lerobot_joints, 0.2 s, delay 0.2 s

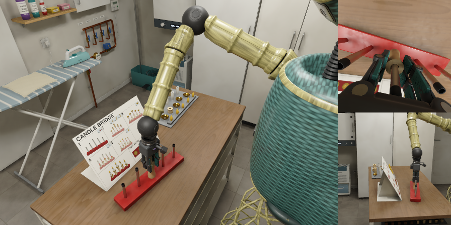R joints 113 0 47 107 -74 -44 103, 587 152 115, 0 1 -100, 21 98 1, 34. Torso joints 803. Base. Camera 142 716 947, 42 -69 -60, -86 -51 -1
{"j1.pos": 113.0, "j2.pos": 0.0, "j3.pos": 47.2, "j4.pos": 106.9, "j5.pos": -74.5, "j6.pos": -44.3, "j7.pos": 103.4, "grip.pos": 31, "t1.pos": 803.5, "forward.pos": 0.0, "left.pos": 0.0, "turn_left.pos": 0.0}

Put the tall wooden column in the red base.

{"j1.pos": 113.1, "j2.pos": -0.1, "j3.pos": 47.1, "j4.pos": 107.1, "j5.pos": -74.7, "j6.pos": -44.0, "j7.pos": 103.7, "grip.pos": 43, "t1.pos": 803.5, "forward.pos": 0.0, "left.pos": 0.0, "turn_left.pos": 0.0}
